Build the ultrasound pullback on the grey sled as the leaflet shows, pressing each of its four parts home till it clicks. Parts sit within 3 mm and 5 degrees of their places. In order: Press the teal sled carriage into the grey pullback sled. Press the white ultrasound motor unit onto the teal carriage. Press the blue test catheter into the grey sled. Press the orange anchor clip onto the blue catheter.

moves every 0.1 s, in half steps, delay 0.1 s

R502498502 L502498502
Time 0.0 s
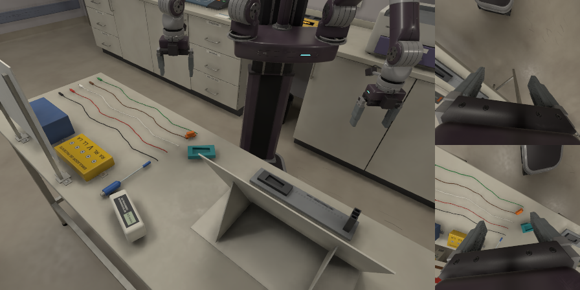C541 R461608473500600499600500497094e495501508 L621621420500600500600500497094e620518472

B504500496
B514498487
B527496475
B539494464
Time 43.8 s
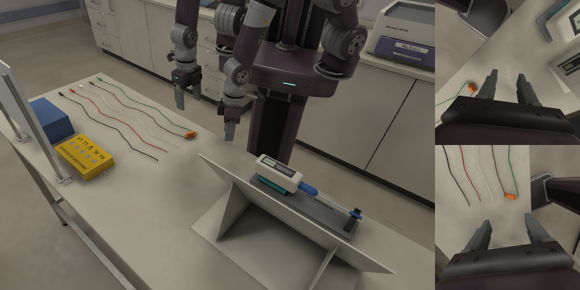C541 R472623450502600498563500578072e490502471 L506639426495600499503499400042e541519436

R448486610504498502500 L407516583502468498500
R454486611 L407516583502468498500
R457486612504500502500 L409514581502470498500
R459486612 L416516576502472498500
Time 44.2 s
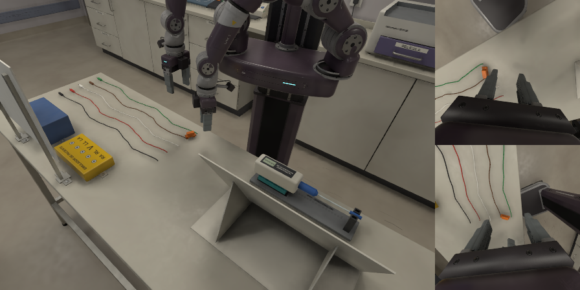C541 R461620473501600498562501578072e486499485 L486642443498600498526499403042e530528448

R464486608 L432524562502476498500
R467486603 L450534546502482500500
R473490585 L475534525502490500500
R479492568 L491528511
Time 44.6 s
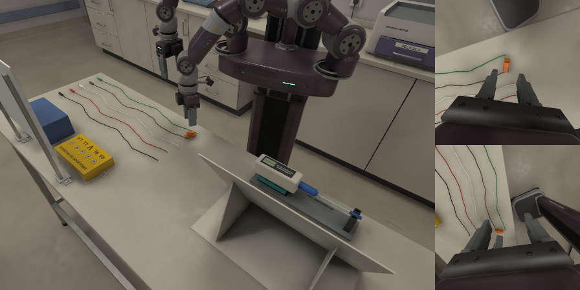C541 R452617495500600498563501578072e484498496 L472647455500600499540499408042e522540456

R486492547 L500516502
R492494531504500502500
R498498518
hold
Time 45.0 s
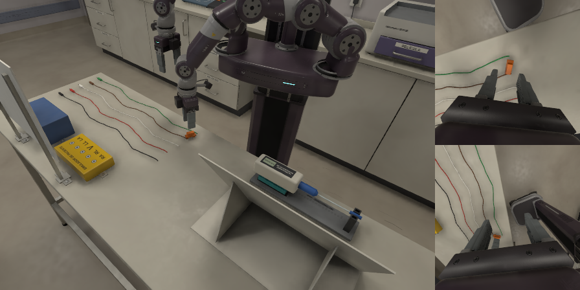C541 R450616504499600500563501578072e483498501 L472650455500600499541499409042e521544456

hold
hold
hold
hold
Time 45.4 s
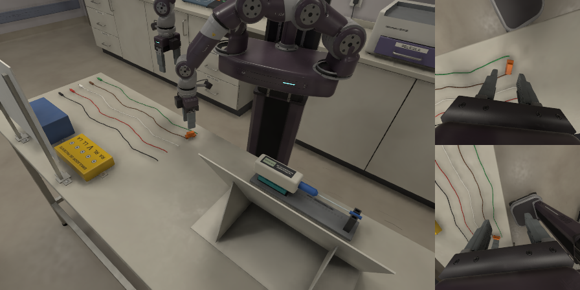C541 R449617505499600500563500578072e483498501 L472650455500600499541499409042e521544456

R504498497 L504500499
L504500497
hold
hold
hold
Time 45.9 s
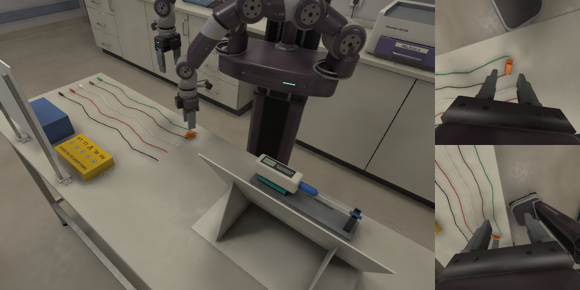C541 R450617504499600500563500578072e483498501 L472650455500600499541499409042e521544456

L504516499
L506532497502498502500
L504544497
L502544498
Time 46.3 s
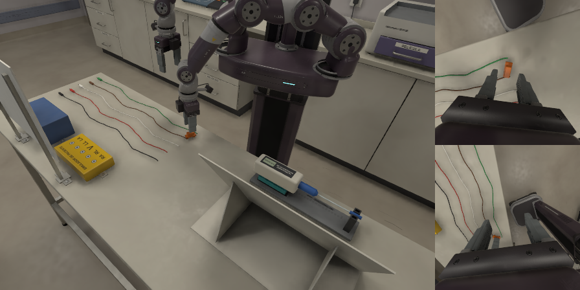C541 R450617504499600500563500578072e483498501 L473655455500600500542500409042e520546456

L502534500
L502522500
L502512500
hold
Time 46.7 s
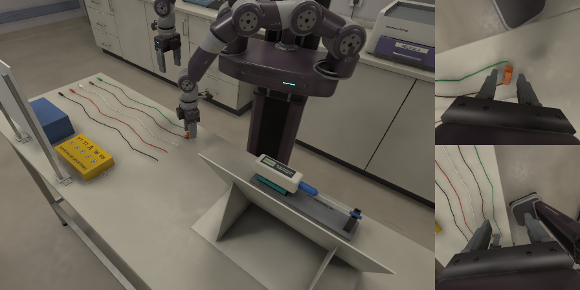C541 R450617504499600500563500578072e483498501 L473662454500600500542500409042e519552455

hold
L502498500500500500460
L502498500500500500460
L502498500500500500462
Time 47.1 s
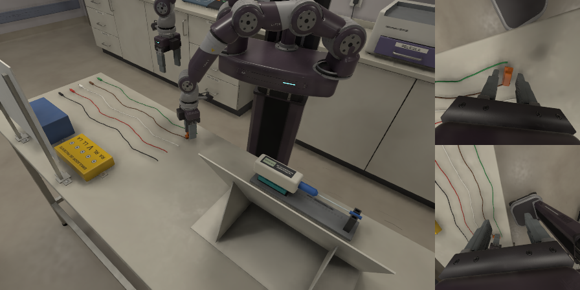C541 R450617504499600500563500578072e483498501 L473662454500600500542500409022e519553455

hold
hold
hold
L502480500
L502456498
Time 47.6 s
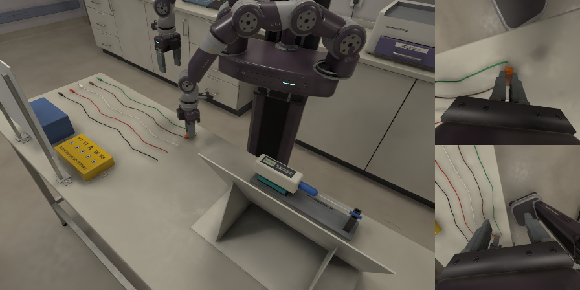C541 R450617504499600500563500578072e483498501 L473662454500600500542500409012e519553456

L509424493
L520404486
L540398471500496498500
L558408453500492498500
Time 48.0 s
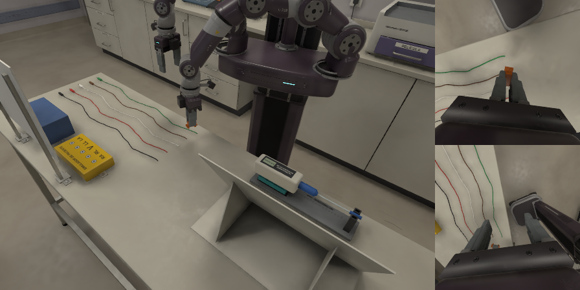C541 R450617504499600500563500578072e483498501 L475645452498600500542501409012e523540455

L577430437500492498500
L588454427498492498500
L594474423498490498500
Re500500500 L599488420499488496500e541458451
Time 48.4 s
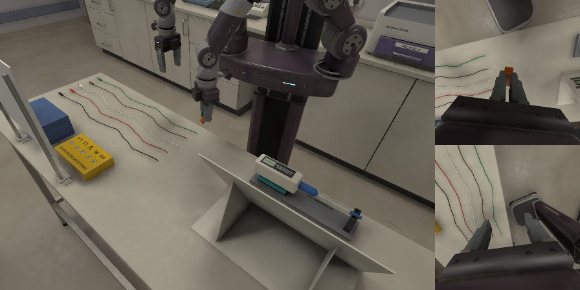C541 R450617504499600500562500578072e483498501 L489633441498600500546501411012e533522448

L601494420501488496500e541468449
L601496420500490498500e545474447
L601498420498490498500e545480449
L599496420498490498500e547482448
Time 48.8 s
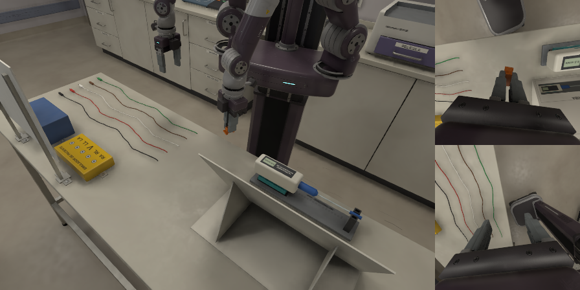C541 R450617504499600500562500578072e483498501 L512631422499600501554501416012e543515437

L599498420498488498500e549484446
L599498422498488498500
L599498420498490498500
L601498418498490498500
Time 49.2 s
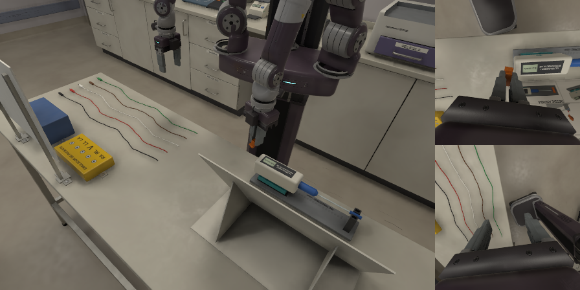C541 R450617504499600500562500578072e483498501 L532631405499600501561501420012e554511425

L601498420498490498500
L601498422498488498500
L599498422498488498500
L601498420498490498500
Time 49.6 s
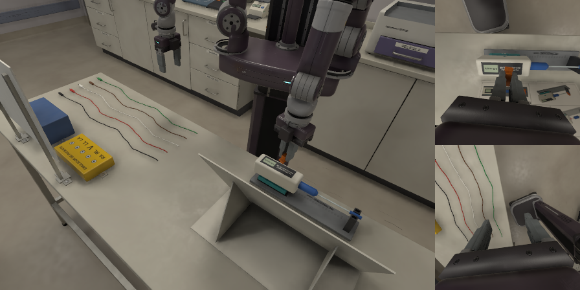C541 R450617504499600500563500578072e483498501 L552630388499600501567501425012e567510414

L601498420498490498500
L599498420498488498500
L599498420498488498500
L599502422498490498500
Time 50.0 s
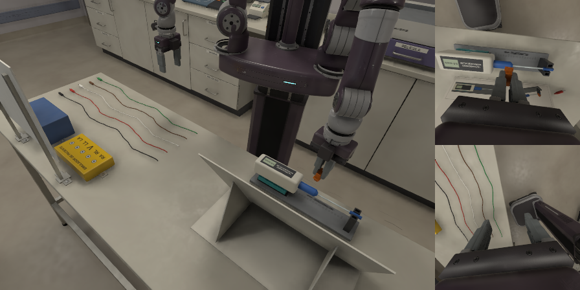C541 R450617504499600500563500578072e483498501 L573630371499600501572501431012e581512405

L594508425498490498500
L583516434498492498500
L561528451498494498500
L540538469498496498500
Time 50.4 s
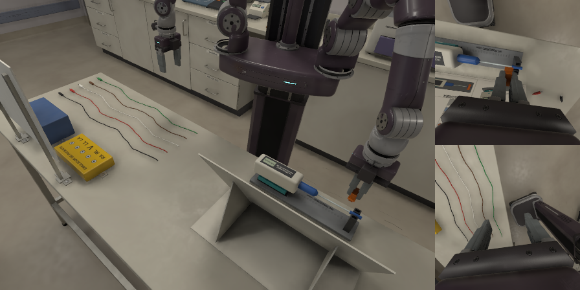C541 R450616504499600500563500578072e483498501 L591632356500600501576501435012e592518397

L520536486
L508528497
L502514502
hold
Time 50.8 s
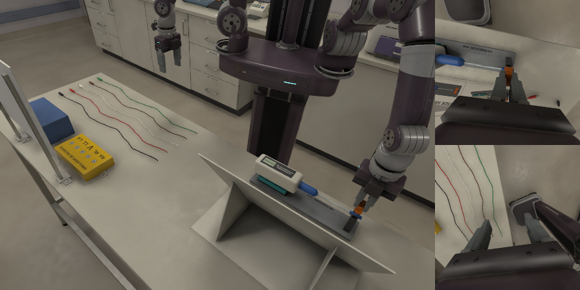C541 R450617504499600500563500578072e483498501 L595639353500600500577500437012e595525393

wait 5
L500498502
hold
hold
hold
L502506500
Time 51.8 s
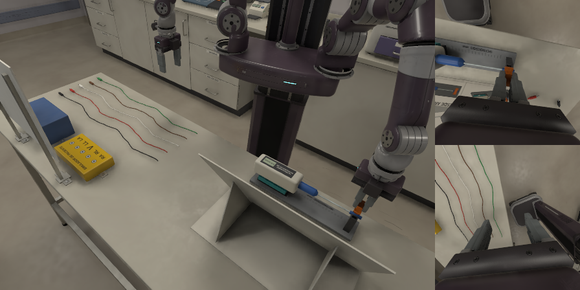C541 R450617504499600500563500578072e483498501 L594640353501600500577500437012e595525392

L502514498498500502500
L502518500
L500518502
L498512504
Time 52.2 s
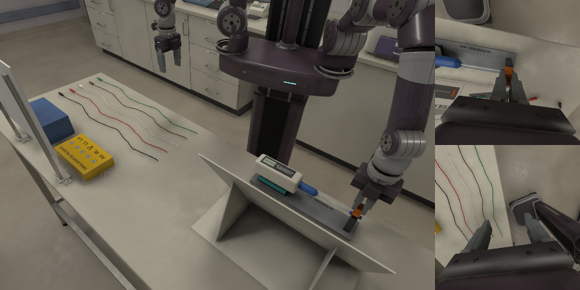C541 R450617504499600500563500578072e483498501 L595642353500600499577500437012e595527391

L498506504
L502504500
L504506499
L504516499
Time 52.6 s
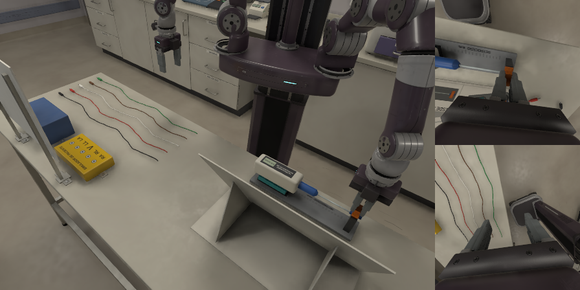C541 R450617504499600500563500578072e483498501 L594644353500600499577499437012e595528391

L502520502
L499514504
hold
L501506504
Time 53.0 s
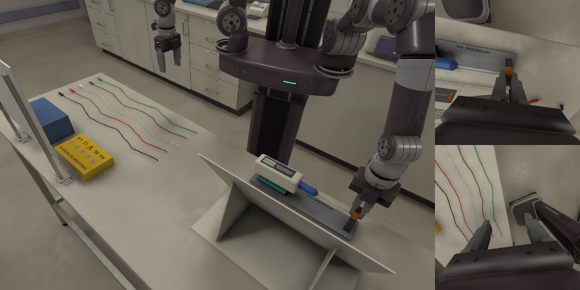C541 R450617504499600500563500578072e483498501 L594646353500600499577499437012e595530390

L501502504
L501494504
L501490504
L500488502
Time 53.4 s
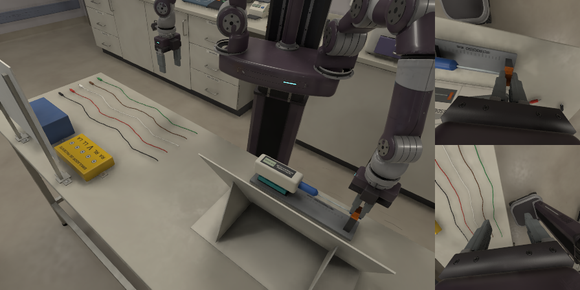C541 R450617504499600500563500578072e483498501 L595645353500600499577499437012e595529390

hold
hold
hold
L502500500
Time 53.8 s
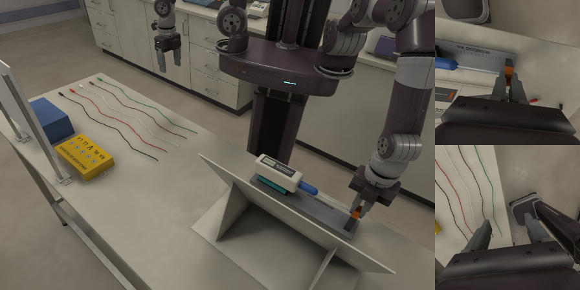C541 R450617504499600500563500578072e483498501 L594645353501600499577499437012e595529391

L502504502
L502502502
L500498502500500500520
hold
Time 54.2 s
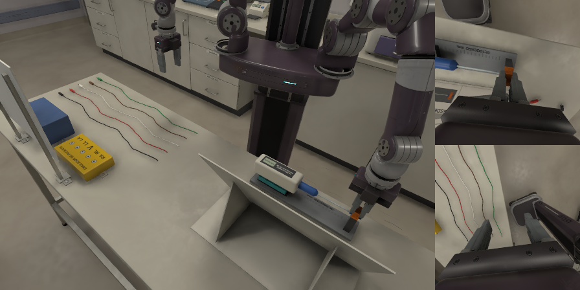C541 R450616504499600500563500578072e483498501 L595646353500600499577500437012e595529390

hold
hold
L502496502
L502482502
L502464502500500500540
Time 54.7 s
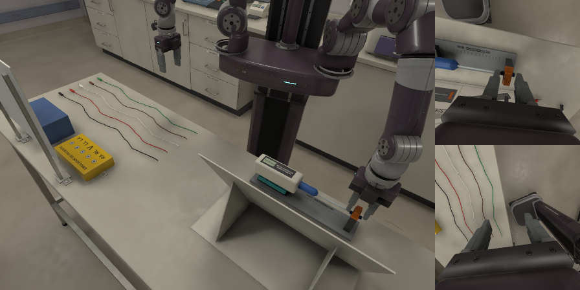C541 R450617504499600500563500578072e483498501 L594645353500600499577500437032e595529390

L502436502500500500540
L500414500500500500540
L500404502500500500521
L502406502
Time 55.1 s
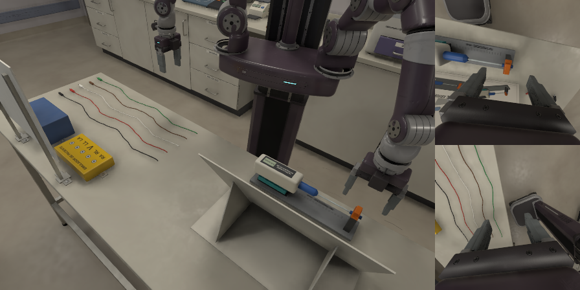C541 R450617504499600500563500578072e483498501 L594631353500600499577499437094e595520395

L502420502
L502436502
L502454502
L502470502
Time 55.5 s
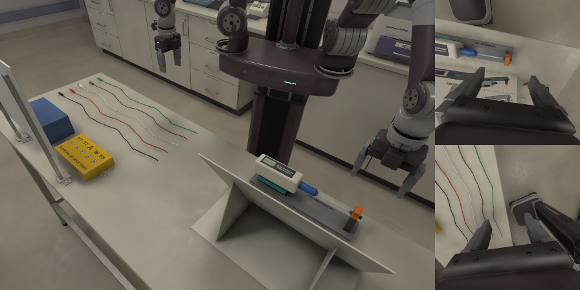C541 R450617504499600500563500578072e483498501 L595615353500600499577499437094e595510403

hold
hold
L500498500
hold
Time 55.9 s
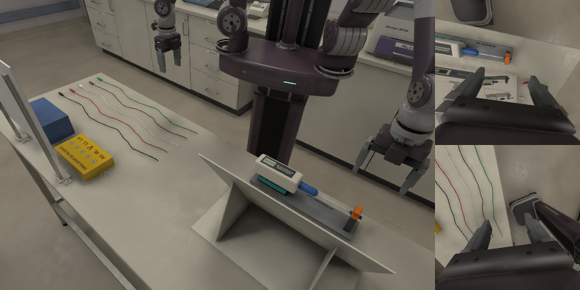C541 R450617504499600500563500578072e483498501 L595612353500600499577499437094e595508405

hold
hold
hold
hold
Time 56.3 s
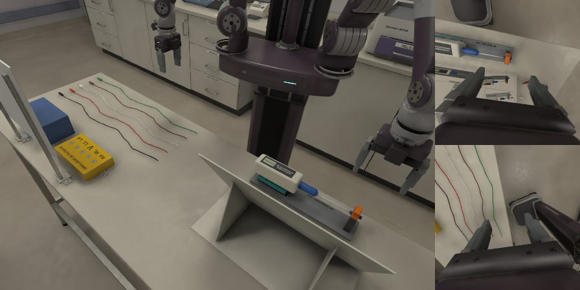C541 R450617504499600500563500578072e483498501 L595612353500600499577499437094e595508405

hold
hold
hold
hold
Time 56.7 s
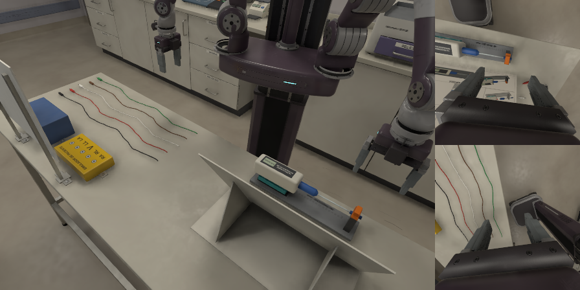C541 R450617504499600500563500578072e483498501 L595612353500600499577499437094e595508405

done
